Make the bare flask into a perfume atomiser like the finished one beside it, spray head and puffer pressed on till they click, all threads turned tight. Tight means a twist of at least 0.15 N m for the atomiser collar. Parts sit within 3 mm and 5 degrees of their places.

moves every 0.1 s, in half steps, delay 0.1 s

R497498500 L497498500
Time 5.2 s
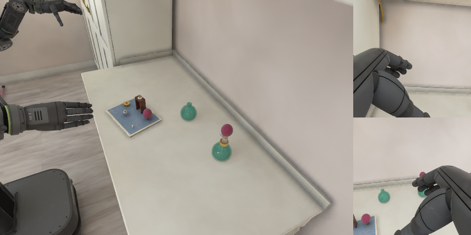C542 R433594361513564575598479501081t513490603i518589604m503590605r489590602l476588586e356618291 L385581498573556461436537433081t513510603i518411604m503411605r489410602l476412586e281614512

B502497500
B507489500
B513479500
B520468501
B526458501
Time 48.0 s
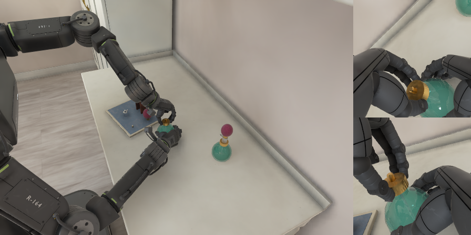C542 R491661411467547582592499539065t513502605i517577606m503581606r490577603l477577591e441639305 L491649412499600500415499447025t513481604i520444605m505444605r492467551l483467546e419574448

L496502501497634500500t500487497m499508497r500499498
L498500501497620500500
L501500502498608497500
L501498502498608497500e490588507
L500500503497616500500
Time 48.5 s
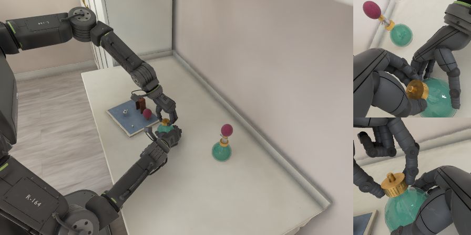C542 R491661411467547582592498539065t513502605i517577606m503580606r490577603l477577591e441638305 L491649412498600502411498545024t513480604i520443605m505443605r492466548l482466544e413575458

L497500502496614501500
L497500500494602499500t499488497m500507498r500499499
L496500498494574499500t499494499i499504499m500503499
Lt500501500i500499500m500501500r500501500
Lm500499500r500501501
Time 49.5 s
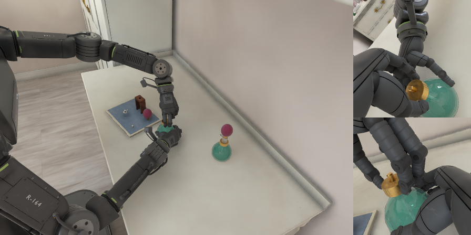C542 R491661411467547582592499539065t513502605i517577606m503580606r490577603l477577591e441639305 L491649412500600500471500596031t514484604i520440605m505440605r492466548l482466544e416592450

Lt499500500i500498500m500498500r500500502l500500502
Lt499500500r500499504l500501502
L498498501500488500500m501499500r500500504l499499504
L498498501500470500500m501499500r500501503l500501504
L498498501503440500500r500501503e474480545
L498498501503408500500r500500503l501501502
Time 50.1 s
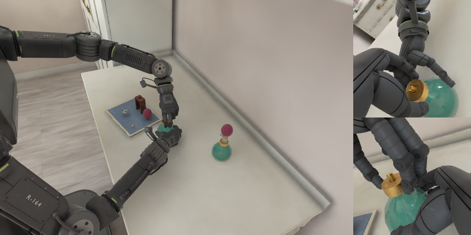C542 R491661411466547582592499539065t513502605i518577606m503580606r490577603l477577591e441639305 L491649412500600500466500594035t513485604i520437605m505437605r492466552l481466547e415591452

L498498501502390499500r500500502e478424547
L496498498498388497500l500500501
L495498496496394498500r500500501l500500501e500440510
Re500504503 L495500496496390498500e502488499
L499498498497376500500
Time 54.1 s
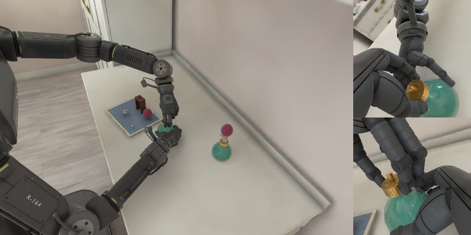C542 R491662411467547582592498539065t513501605i518577606m504580606r490577603l477577591e441639305 L491649412500600500471500596029t512483605i521441606m505442606r492466548l481466544e416592450

Lr500499504l501501504
Lr500500503
L497498500500494500500r500501503l500500503
L497498500500480500500i499500500m500500499r500501502l500500502
L498498501500456500500r500500502e484482535
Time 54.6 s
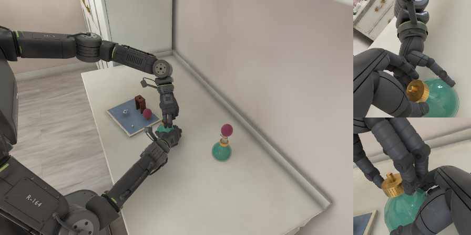C542 R491662411467547582592498539065t513501605i518577606m504580606r490577603l477577591e441639305 L491649412500600500470500595036t513485605i521436605m505436606r492467553l482467548e416592450

L500500503502424499500l500500501
L497500502502396499500r500500501l500500501
L496498501499388498500r500500501
L493498498497390500500e495424516
L495498496497394500500e500464503
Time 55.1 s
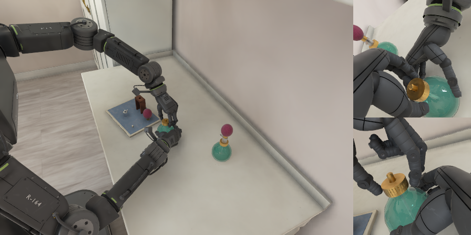C542 R491662411467547582592498539065t513501605i518577606m504580606r490577603l477577591e441639305 L491650413500600502421498562036t513485605i520436605m505436605r492467555l482467549e411583459

Re500502503 L496498498497384500500
L500498500499370496500
L503496500501358494500
R497500500 L503494500502354496500e546518428
L502496499502354499500e555496406
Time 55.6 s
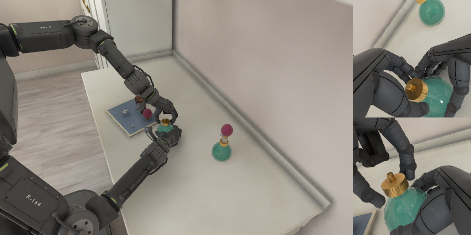C542 R491662411467547582592498539065t513501605i518577606m504580606r490577603l477577591e441639305 L491650413499600500402499479036t513485605i520436605m505436605r492467555l482467550e413581457

L498498501502360499500t500496500i500504500m500503500e562476386
L497498500504376499500t500494500i500505500m500504500e555464381
Rt500544490i499474498m500487499 L497496500504398499500i500505500m500504500e542458390
L497496500503436500500t500500499i500506500m500504500
Lt500501500i500506500m500504501
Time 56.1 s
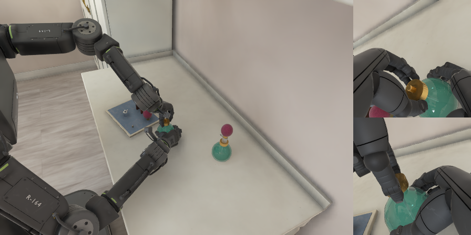C542 R491662411466547582592498539064t513501605i518577606m504580606r490577603l477577591e441639305 L491650412500600500455500411028t512481605i520441606m505440605r492467555l482467550e424577436

L497496502500488500500i500501500m500504501
Li500502499m500501500
Lt501494499i500504499m500502499
L497498500t501489498i499507499m500504498r500500498l500500498
L497498500500518500500t501489498i499507499m500504498l501500498
Re502498503 L497500500500544500500t501489498i499508498m500505498r500500497e487508542
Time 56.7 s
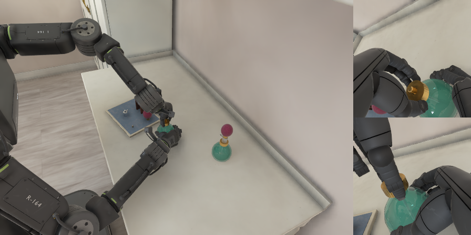C542 R491662411466547582592499539064t513501605i519576606m504580606r490577603l477577591e441639305 L491650413500600500463500407026t512482605i520444606m505443605r492467555l482467550e425575432

L497500502500578500500t501489498i499509498m500506498l501499498
L498500501498608501500r500500498l500500498
L498498501498628501500t501488497r500500498l500500498
L497498500498638501500t500486496i499509497r500500498l500500498e452502599
L496500501500640500500t501484496m500506498r500500498
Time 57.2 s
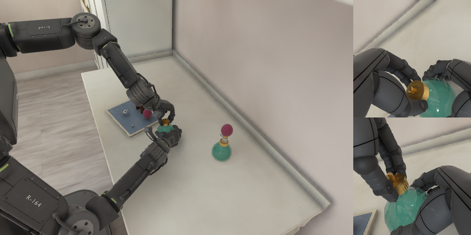C542 R491662411466547582592499539064t513501605i519576606m504580606r490577603l477577591e441639305 L491650413499600500426500433024t513481605i520445606m505444605r492467552l482466546e421574445

L494500499498642501500r500500498l500500498
L496500501497632500500i498510497r500499498l500499498
L498498501496618498500t500486497
L501498502498606497500
L501498502498606497500
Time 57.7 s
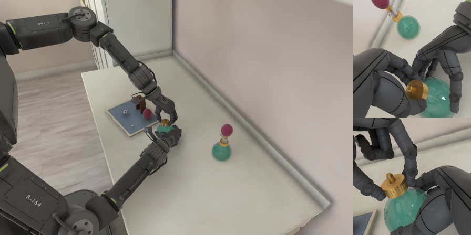C542 R490662411466547582592499539065t513501605i519576606m504580606r490577603l477577591e441639305 L491650412498600501405498532023t512480604i521444606m505443605r492466548l482466543e413574458

L500498503499614498500r499499499
L498498501496614501500
L497500500496604501500
L496500498494578499500t500492499i499505499m500503499
L496498498497546500500t499500500i500501500m500501500r501501500
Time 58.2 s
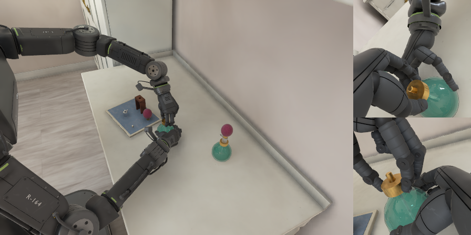C542 R491662412466547582592499538064t514501605i519576606m504580606r490577603l477577591e441639305 L491650413499600502455498589024t513481605i521445606m505444605r491465547l482465543e414589454

Lt500501500i500499500m500499500
Lt500502500i500498500m500498500
Lt500502500i500498500m500498500
Lt500503500i500498500m500497500
Li499494500m500495500r499500503l500500502
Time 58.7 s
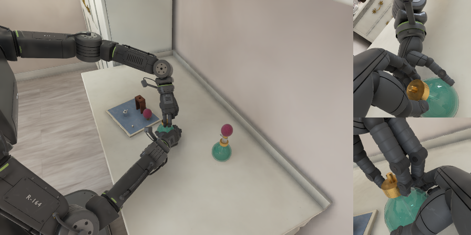C542 R491662412466547582592499539064t513501605i519576606m504580606r490577603l477577591e441639305 L491650412500600500473499596029t513483605i521441606m506441605r492466547l482465543e416591449

Rt502544491i497474498 Lr500501503l500501503
Li499497500r499500506l501502503
Li500500499r500500504l500501504
L497498500500490500500t499500500l500501503
L497498500500472500500r500500502l500500503
